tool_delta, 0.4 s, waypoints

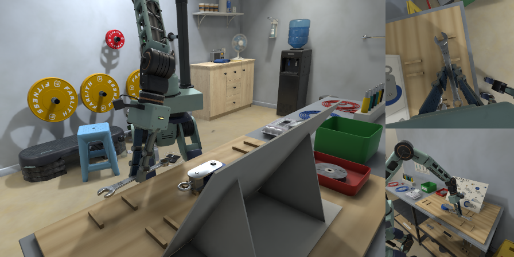R -155 327 568, -23 94 -26, -74 0 67, 17. Base. Camera 424, -1 35 94, 100 4 0

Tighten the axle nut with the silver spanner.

R369482434506499484484 B500500500
